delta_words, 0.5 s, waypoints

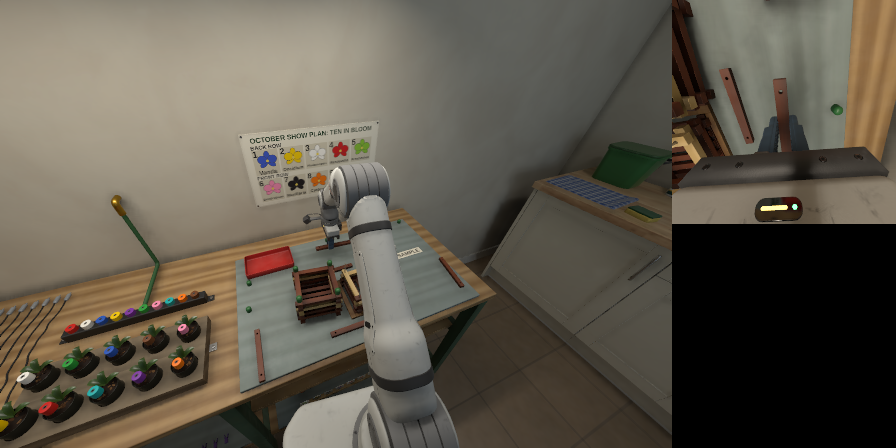R -24 643 682, 0 100 1, -29 -1 96, 15. Camera 726, 0 62 79, 100 0 0

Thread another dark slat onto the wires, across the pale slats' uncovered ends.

R right 53 up 82 near 65 ccw 2 close 15
